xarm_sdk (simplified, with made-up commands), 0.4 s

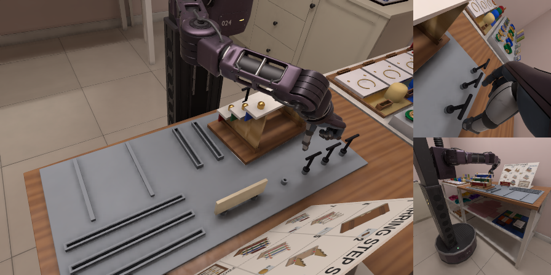R 622 -79 927, 15 2 -99, 1 100 2, 42, tips 13 2 104, 12 77 106, 5 36 63, -9 34 56, -18 33 50. Base. Camera 865 -581 1399, -57 40 -72, 51 86 8
arm.set_servo_cartesian([622.3, -78.8, 926.8, 178.6, 8.8, 179.1])
arm.set_gripper_position(444)
arm.move_thumb(12.6, 1.9, 104.4)
arm.move_index(12.1, 76.8, 105.5)
arm.move_middle(4.8, 36.3, 62.8)
arm.move_ring(-8.9, 33.6, 56.0)
arm.move_little(-17.7, 33.1, 49.8)
base.move(0.0, 0.0, 0.0)

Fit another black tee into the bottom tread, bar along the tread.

arm.set_servo_cartesian([633.4, -77.2, 885.8, 178.9, 9.9, 178.6])
arm.set_gripper_position(443)
arm.move_thumb(12.7, 1.2, 104.4)
arm.move_index(11.9, 77.7, 105.5)
arm.move_middle(5.6, 36.3, 63.0)
arm.move_ring(-9.0, 33.5, 56.0)
arm.move_little(-18.2, 33.1, 49.9)
base.move(-0.2, -0.1, 0.0)
